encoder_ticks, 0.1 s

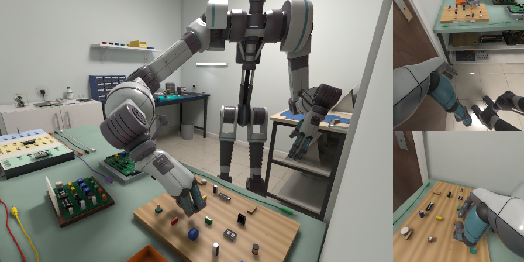R joints 49 39 -47 69 91 -63 -34, 714 -236 40, -25 23 -94, 67 74 0, 4, tips 24 41 133, 27 76 135, 9 55 93. L joints -22 19 5 138 38 -91 10, 256 187 50, -40 -26 -88, -91 25 34, 119, tips 21 14 152, 30 -130 154, 6 -130 154. Torso joints 569. Base. Camera 1132 -182 376, -95 -8 -31, -9 100 2
2603,2490,1510,2829,3089,1336,1657,4,24,41,133,27,76,135,9,55,93,1802,2260,2100,3623,2475,1011,2158,119,21,14,152,30,-130,154,6,-130,154,569,0,0,2048

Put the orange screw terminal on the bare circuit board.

2593,2489,1508,2839,3082,1347,1666,3,24,42,133,27,76,135,9,55,93,1803,2260,2100,3623,2475,1010,2159,119,21,13,152,30,-130,154,6,-130,154,569,0,0,2048
